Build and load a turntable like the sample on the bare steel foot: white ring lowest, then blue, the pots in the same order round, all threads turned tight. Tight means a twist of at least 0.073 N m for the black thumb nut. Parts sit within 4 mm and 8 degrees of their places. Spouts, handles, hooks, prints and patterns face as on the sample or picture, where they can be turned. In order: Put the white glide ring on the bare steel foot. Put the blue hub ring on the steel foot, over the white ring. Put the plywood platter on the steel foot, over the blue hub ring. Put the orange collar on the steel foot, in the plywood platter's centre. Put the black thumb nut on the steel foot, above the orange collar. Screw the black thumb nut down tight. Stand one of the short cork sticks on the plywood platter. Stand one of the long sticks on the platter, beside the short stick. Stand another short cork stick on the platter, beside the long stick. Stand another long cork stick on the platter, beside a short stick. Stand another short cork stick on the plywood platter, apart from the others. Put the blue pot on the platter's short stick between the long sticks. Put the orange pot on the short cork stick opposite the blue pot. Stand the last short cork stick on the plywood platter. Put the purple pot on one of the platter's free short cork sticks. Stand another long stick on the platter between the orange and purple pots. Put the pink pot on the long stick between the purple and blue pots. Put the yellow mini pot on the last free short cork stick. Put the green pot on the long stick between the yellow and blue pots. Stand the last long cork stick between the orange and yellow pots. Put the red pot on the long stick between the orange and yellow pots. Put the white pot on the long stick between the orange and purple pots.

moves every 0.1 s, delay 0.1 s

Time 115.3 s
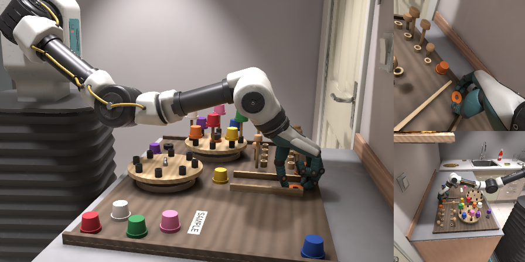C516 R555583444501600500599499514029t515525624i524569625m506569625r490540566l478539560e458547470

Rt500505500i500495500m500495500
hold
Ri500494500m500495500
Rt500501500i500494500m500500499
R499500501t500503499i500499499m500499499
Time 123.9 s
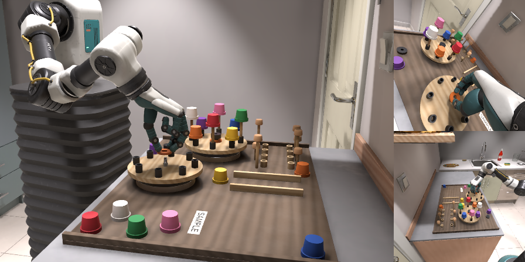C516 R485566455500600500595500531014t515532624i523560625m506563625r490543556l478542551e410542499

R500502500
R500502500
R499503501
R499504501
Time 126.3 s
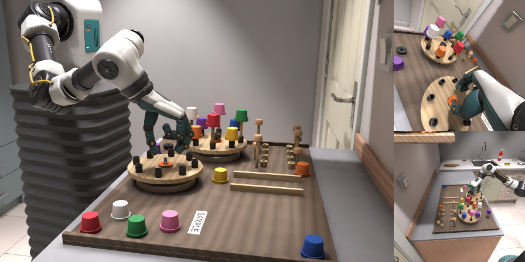C516 R485565459500600500595500531038t515520624i523573625m506573625r490540566l479539559e409544500

R496474542
R497476547
R497477549
R497478549
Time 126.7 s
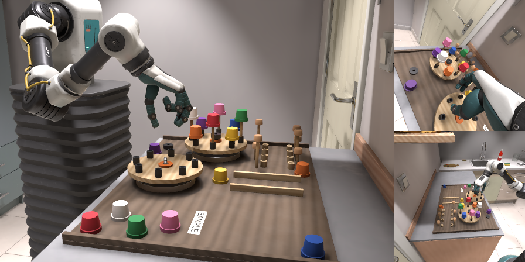C516 R484555479500600499595500531038t515520624i523573625m506574625r490540566l479539559e405550502

R498479549
R498482548
R497487548
R497500543
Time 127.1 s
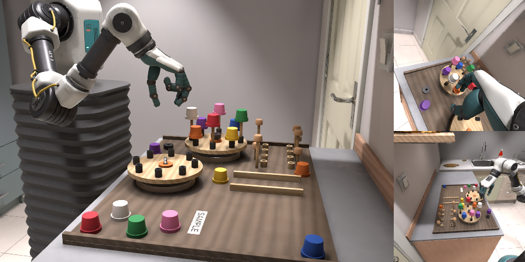C516 R483547499500600500595500531038t515520624i523573625m506574625r490540566l479539559e409556509

R498515535
R499530525500499500500
R499541518
R499544513
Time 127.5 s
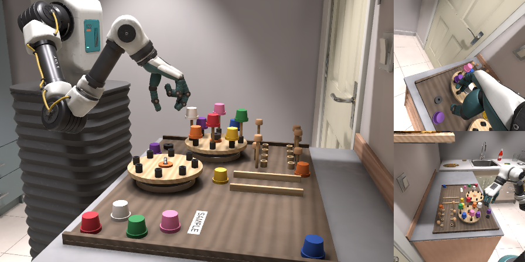C516 R483560511500600500595500531038t515520624i523573625m506574625r490540566l479539559e408566522

R499540510
R499529506
R500517504
R500507503
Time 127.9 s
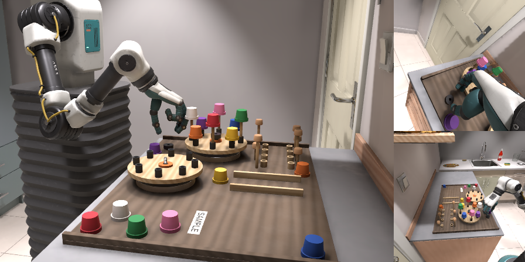C516 R482574513500600500595500532038t515520624i523573625m506574625r490540566l479539559e403572530

R500501501
hold
hold
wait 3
R499505501500499500500
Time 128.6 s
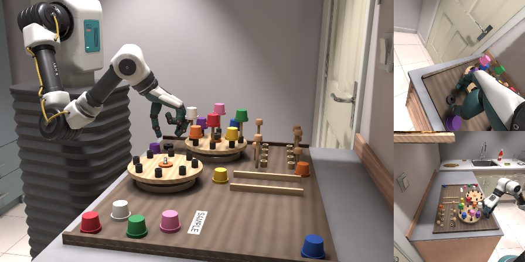C516 R483574513500600500595500532038t515520624i523573625m506574625r490540566l479539559e403573530

R499511501500498500500
R499514501
R500512501499499500500
R500510502
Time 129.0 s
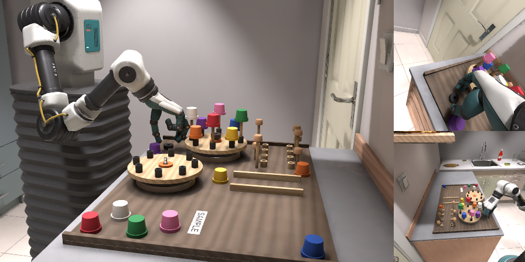C516 R482580513500600500594500534038t515520624i523573625m506574625r490540566l479539559e400574532

R500507502t500506500i500495500m500496500
R500504502
R499502501t500506500i500495500m500496500
Rt500505500i500495500m500496500
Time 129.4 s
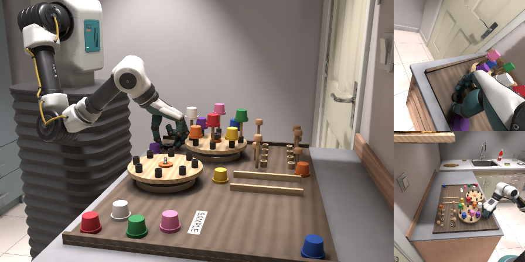C516 R482583513500600499594500534029t515526625i523569625m506570625r490540566l479539559e399575533

R500499501t500504500i500495500m500496500
Rt500504500i500495500m500496500
Rt500500499i500499500m500495500
Rt500502499i500498499m499500500
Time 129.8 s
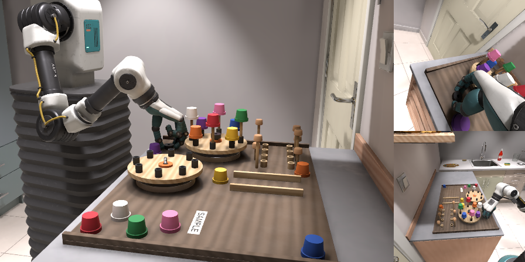C516 R482583513500600499594500534023t515527625i524565626m506566625r490540566l479539559e400575533

Rt500507498i500496499m500499499r500500499
Rt501512497i499495498m500498498r500500497l500500497
Rt501510498i499496499m500497499l501500497
R499497501i499495499r500500497
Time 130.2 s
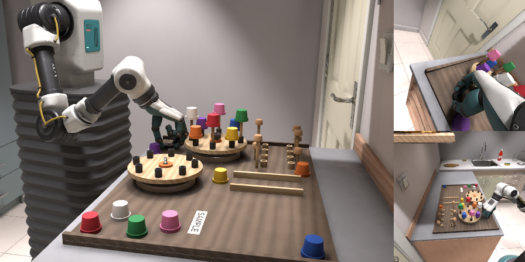C516 R482583513500600499594500534022t515529624i524565625m506566625r490540564l479539557e400575533

R500492501r500500497l501501497
R500484500m500496499
R500473498r500500497l500500498
R500463496i499494498r500501497l500500498
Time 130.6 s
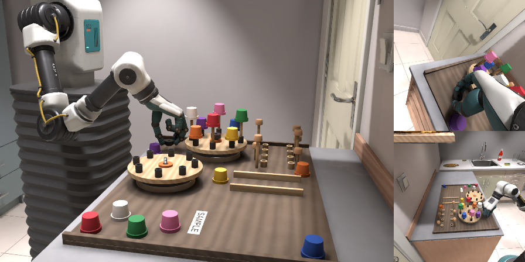C516 R482577513500600499594500534021t515529624i524565626m506566625r490540560l479540554e401573530

R501455494500501500500t501509498l500500498
R501452492r500501498l500501498
R500455487r500501498
R500461481t501510498l500501499
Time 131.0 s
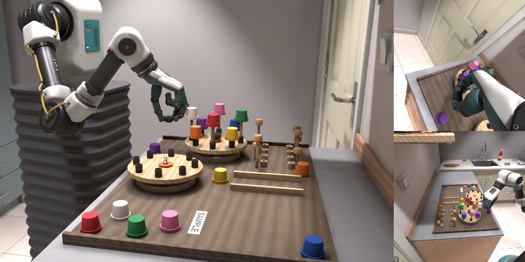C516 R483558508500600499594500533021t515529624i524564625m506566625r490541558l479540552e408564519

R501475472r500501499l500501499
R501489464
R501501458500501500500t502511497i499494498m500495498r499501499
R502508455r499501499
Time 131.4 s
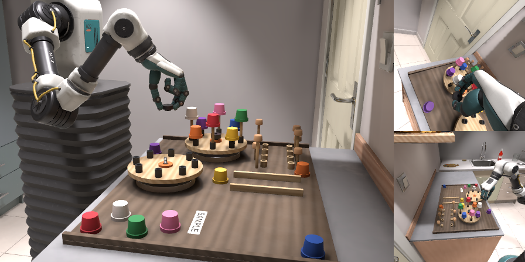C516 R483552492500600500595501532021t515529624i524564625m506566625r490542556l478541551e406554507

R502512455
R502513454t501511497
R501513455500501500500
R501513456
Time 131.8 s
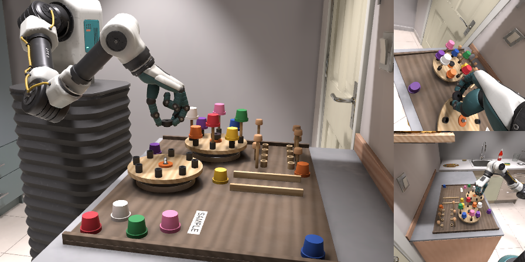C516 R484558472499600500595500532021t515529624i524565625m506565625r490542556l478541551e405548501

R501513459499501499500
R501513466
R500510478
R500507489
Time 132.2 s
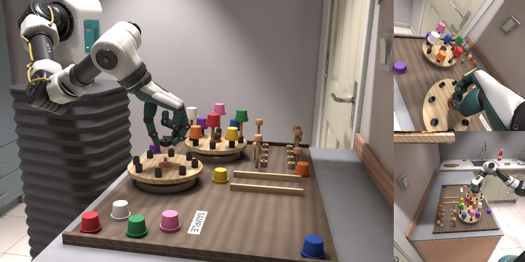C516 R484565456500600501595500531021t515529624i524565625m506565625r490542556l478541551e409543499

R500503496
hold
hold
hold
hold
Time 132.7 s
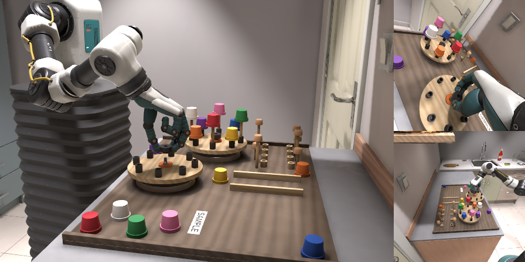C516 R485566455500600500595500531021t515529624i524565625m506565625r490542556l478541551e410542499

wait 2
R498500502
R498502502
R498503501
R499503501
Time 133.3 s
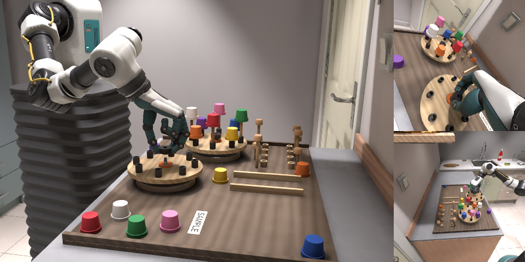C516 R484567455500600500595500531021t515529624i524565625m506565625r490542556l478541551e409543499

R499502502
R499501502
R499501502
R499501501
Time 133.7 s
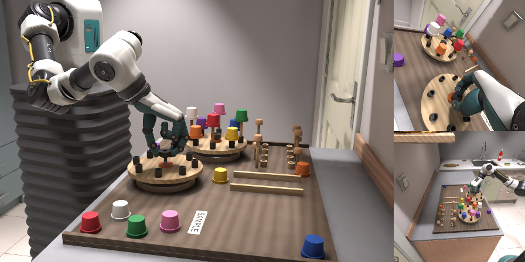C516 R484569455500600500595500531021t515529624i524565625m506565625r490542556l478541551e409544499

R499501501
R499501501
R499502502
R499501502
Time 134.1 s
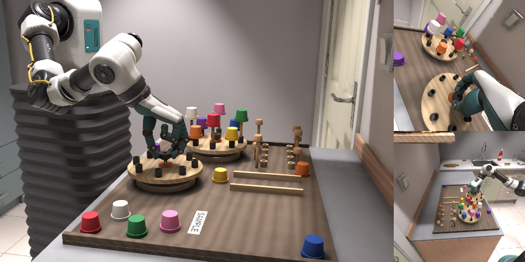C516 R484570455500600500595500531021t515529624i524565625m506565625r490542556l478541551e409544500

hold
hold
hold
R499498502500505500500t501512497i499493499r500501500
R499498502500511501500
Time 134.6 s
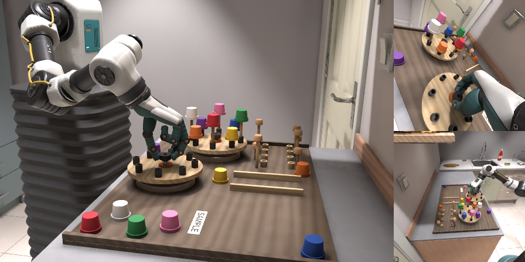C516 R484571455500600500595500530021t515529624i524565625m506566625r490542556l478541551e408545500

R499498502500520501500
R500498502500530500500m500494498
R499498502499539500500
R500498502499545500500
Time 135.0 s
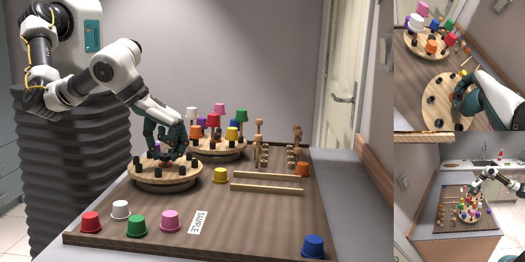C516 R484571455499600500600501494021t515530624i524565626m506566625r490543556l478541551e403552503

R500498502500548500500
R500498502500548500500
R501498502500548500500
R501498502500548501500
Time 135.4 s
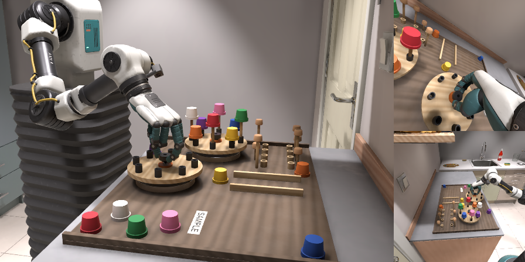C516 R484571455500600500571500430021t515530624i524565626m506566625r490543556l478541551e410560514

R500498501500548501500
R500498501500548501500
R501498501500548501500
R501498501500548501500
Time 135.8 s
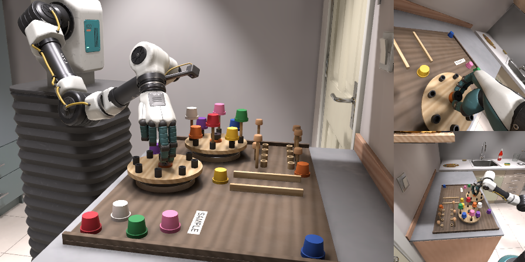C516 R485571455500600501507501400021t515529624i524565626m506566625r490543556l478541551e427556524

R500498501500548501500
R500498501500547501500
R500498501500542501500
R500498501500535500500t502509497i499495498m500496498
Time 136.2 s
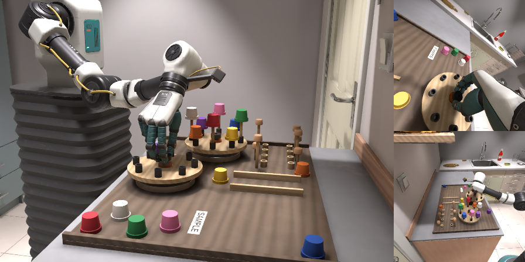C516 R485571455500600501440501420021t514529624i524564626m506566625r490543556l478541551e441541524

R500498502499525500500t501503499i500498499m500498499
R499497502500516500500t500499500i500501500m500501500
Rt500497500i500503500m500503500
R499498502500502500500t500495500i500505500m500505500
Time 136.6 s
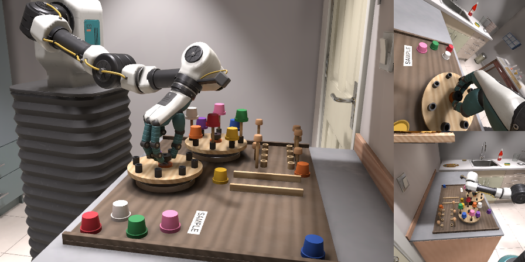C516 R485571455500600501417500444024t514528624i524566626m506567625r490543556l478541551e446530523

R499498502
Ri500504500m500501500r500499501l500499501
R499498501500499499500t501499500i500501500m500499500r500500503l501498503
R498498501500493499500r500498506l501498505
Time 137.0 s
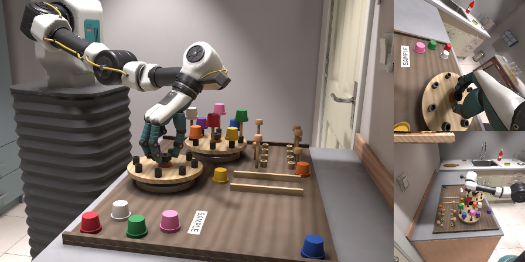C516 R485571455500600500417500444032t514524624i524571626m506571625r490543557l478541552e446531523

R497498501500485500500r500499503l501499503
R498499501500475500500r500497504l500500502
R499498501500466500500r500499505l500500502
R499498502500458500500
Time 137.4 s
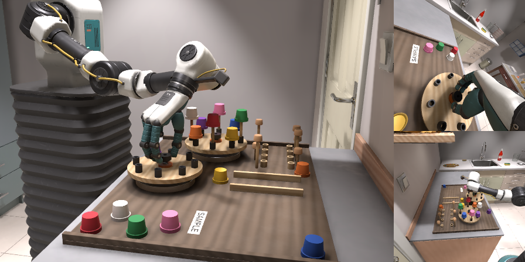C516 R485571455500600501436501423032t515524624i524571626m506570625r490540562l478539556e439544525

R499498502500454500500r500500502
R499498501499452500500r500500501l501500502
R499498501499452500500
R499498501500451500500
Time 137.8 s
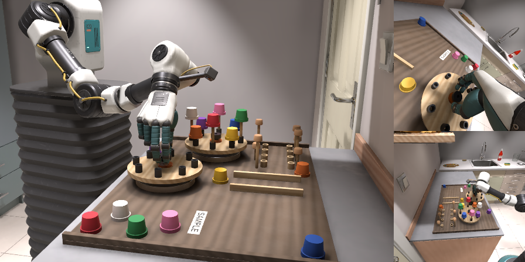C516 R485571455500600500500500400032t515524624i524571626m506570625r490540566l479539558e425557523

R500498502500451500500l500500501
R500498502500451499500
R500498501501451499500
R499497501501451500500
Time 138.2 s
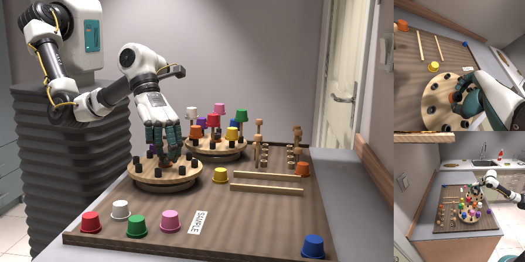C516 R485571455499600500568500427032t515524624i524571626m506570625r490540566l479539559e408559512

R499497501501452500500
R499498501501451500500
R500498501501452499500
R500497501501453499500
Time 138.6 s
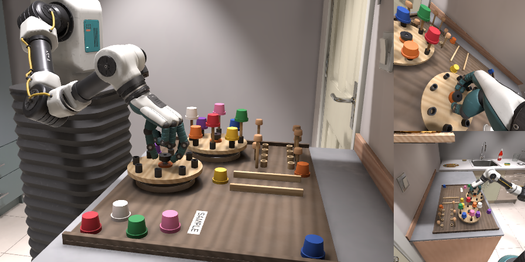C516 R484571455498600499600501492032t515524624i524571626m506570625r490540566l479539559e405549502

R499497501501454499500t500502500i500497500m500498500
R499497501500459499500t500504500i500494500m500496500
R500498501500465500500t500504500m500496500
R499498502500473500500t500504500m500496500
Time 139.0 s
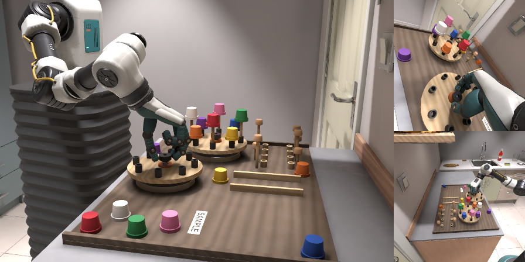C516 R485571455500600500585500553026t515526624i524567626m506567625r490540566l479539559e419535500

R499497503500482500500t500503499i499498499m500499500
R498497502499493500500t501508498i499496499m500498499r500500497l500500498
R499497502499504500500t500506499i499497499m500499500l501500497
R499498502499515500500t500507499i500496499m500498500r500500497
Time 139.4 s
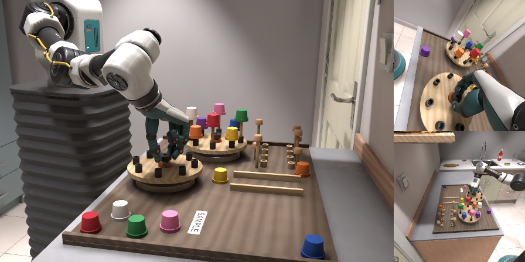C516 R485571455500600500572500570023t515528624i524565625m506565625r490540565l478539558e423530500

R499498502500525500500t500508498i500495498m500498499r500500497l501501497
R499498502500532500500r500500497
R499498502500539500500t501509498i499494499m500496499r500500497l500500498
R499498502500545500500t502510498r500500497l500500498
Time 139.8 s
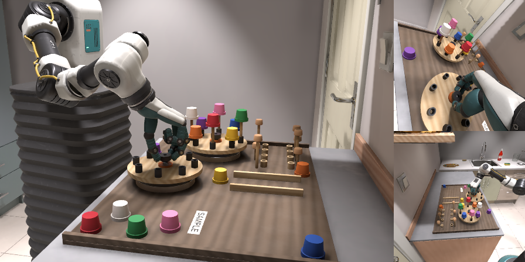C516 R484571455499600499593501536022t514528624i524565625m506565624r490540561l479540555e409544500

R500498502500549500500t502511498i499493499m500495499l500501498
R500498502500550500500t502512497r500501497l500501498
R500498502500549499500t502511497l500501498
R500498502500550500500t502508498i499495499m499497499
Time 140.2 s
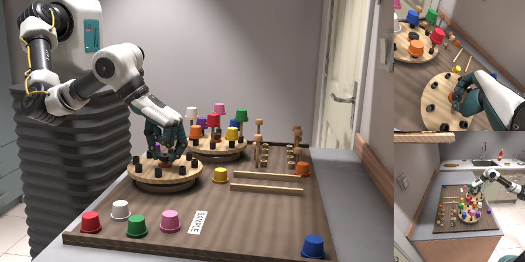C516 R484571455499600500593501464021t514528624i524564626m507564625r490540558l478541552e404556507

R500498502500550501500t502506499i499496499m499498499r500501499l500501499
R500498502500550501500t502505499i499497499m500499499r500502500
R500498502500550501500t502505499l501500501
R500499502500550501500r500500502l501499502
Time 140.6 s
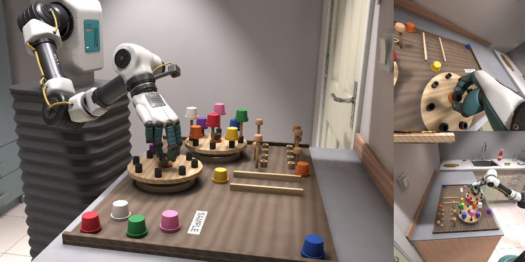C516 R484571455500600501544501410022t515528624i524565626m506565625r490542557l478542551e418559520

R500499501500551501500t501506499i499496499
R500498502500551501500t502508498i499495499m500497499
R500498502500550501500t502510498r499501499l500500499
R500498501500548502500r499501498l500501499
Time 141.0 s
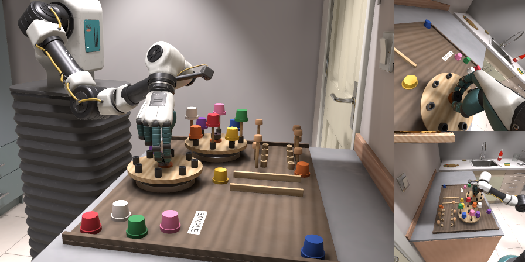C516 R484571455501600501470501405022t515528624i524564626m506564624r490542559l479541553e434550525

R500498502500543502500
R500498502500535501500t502507498i500497499r500500499
R500498502501524500500t501501500i500499500m500499500r500500501l500499500
R499498502501515500500t501498500i500502500m500501500l500499501
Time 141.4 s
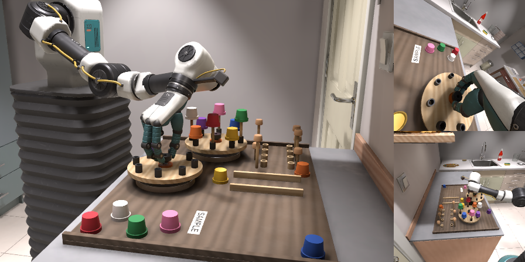C516 R485571455500600500422500437022t514528624i524564626m506564625r490542557l478542552e444534523

Rt501496500i500504500m500504500
Rt501496500i500504500m500505500
Ri500503500m500503500
Rt500499500i500503500r500500502l501499502
